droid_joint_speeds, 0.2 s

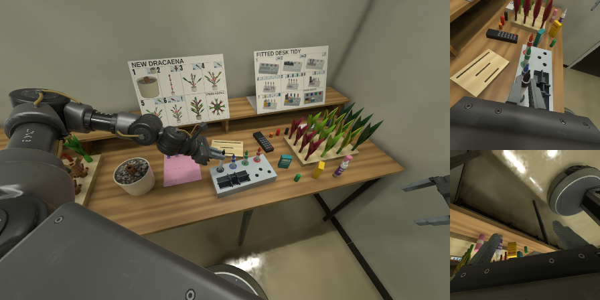R joints 96 54 -109 67 -72 33 16, 560 -452 133, 0 42 -91, -100 0 0, 110. L joints 87 61 -111 126 -17 -19 -94, 511 203 144, 51 -60 -62, -76 -65 0, 15. Torso joints 674. Base. Head 22 47. Camera 124 30 630, 63 25 -73, 37 -93 0

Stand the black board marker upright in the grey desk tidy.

[0.00, 0.00, 0.00, 0.00, 0.00, 0.00, 0.00, 0.00, -0.01, 0.00, 0.00, -0.02, 0.01, 0.01, -0.01, 1.00, 0.000, 0.000, 0.000, 0.00, 0.00, 0.00]
